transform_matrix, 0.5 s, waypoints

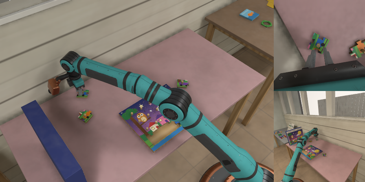R 924 556 38, 0 0 -100, -100 -6 0, 26. Camera -29 746 1099, 56 -33 -76, -51 -86 0
matrix: 0.057 -0.998 0.001 0.924 -0.998 -0.057 -0.005 0.556 0.005 -0.001 -1.000 0.038; gripper: 0.026

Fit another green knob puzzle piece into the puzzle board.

matrix: 0.064 -0.998 -0.002 0.924 -0.998 -0.064 -0.002 0.538 0.002 0.003 -1.000 0.023
